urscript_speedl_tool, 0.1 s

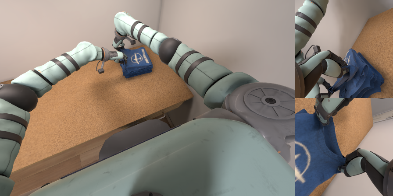R -155 464 577, 17 84 52, -90 34 -26, 0, tips 16 37 103, 19 47 105, 7 43 104. L -131 460 448, 17 93 34, -90 28 -32, 0, tips 14 -40 102, 18 -47 105, 4 -44 104. Base. Camera 1393, 3 91 42, 100 -3 0

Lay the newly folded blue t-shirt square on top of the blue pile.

speedl(in_tool([0.012, 0.020, 0.021, 0.00, 0.00, 0.00]), a=5) # right
rq_move(255) # right
set_thumb([0.000, 0.000, 0.000]) # right
set_index([0.000, 0.000, 0.000]) # right
set_middle([0.000, 0.000, 0.000]) # right
speedl(in_tool([0.006, 0.013, 0.025, 0.22, 0.03, -0.07]), a=5) # left
rq_move(255) # left
set_thumb([0.000, 0.000, 0.000]) # left
set_index([0.000, 0.000, 0.000]) # left
set_middle([0.000, 0.000, 0.000]) # left
set_base([0.000, 0.000, 0.00])
